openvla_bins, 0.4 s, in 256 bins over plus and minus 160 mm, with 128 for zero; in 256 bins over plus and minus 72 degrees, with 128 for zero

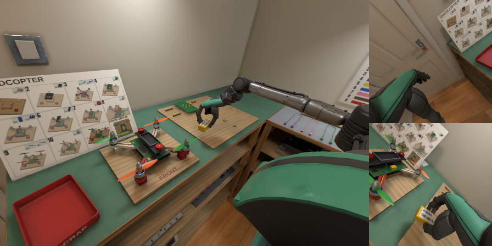R 94 0 671, -11 85 51, -82 -37 43, 28, tips 15 26 124, 24 69 125, 6 69 125, -10 43 55, -22 42 50. L -484 165 58, -11 84 53, 70 44 -56, 96, tips 15 12 123, 21 -106 124, 4 -106 125, -13 -107 122, -28 -104 102. Base. Head -46 26. Camera 1304, 10 -85 -52

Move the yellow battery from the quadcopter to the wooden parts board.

149 157 163 126 145 139 36 128 128 128 128 128 128 128 128 128 128 128 128 128 128 128 128 128 128 128 128 128 255 128 128 128 128 128 128 128 128 128 128 128 128 128 128 128 128 128 128 128 128
